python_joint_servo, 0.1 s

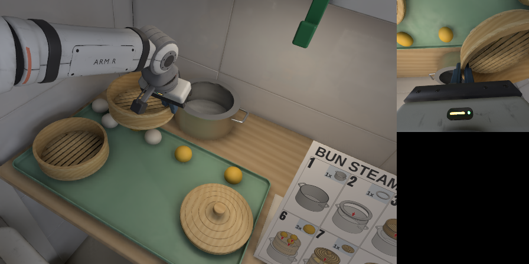R joints 2 4 105 7 48 -17, 574 -2 961, 39 7 -92, -20 98 -1, 6. Torso joints 288. Camera 145 -322 1432, 62 33 -72, 58 -80 13
arm.servo_j([0.041, 0.074, 1.840, 0.115, 0.837, -0.301])
arm.gripper.move(0.006)
torso.move(0.288)

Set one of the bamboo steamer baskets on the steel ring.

arm.servo_j([0.049, 0.116, 1.782, 0.038, 0.839, -0.093])
arm.gripper.move(0.000)
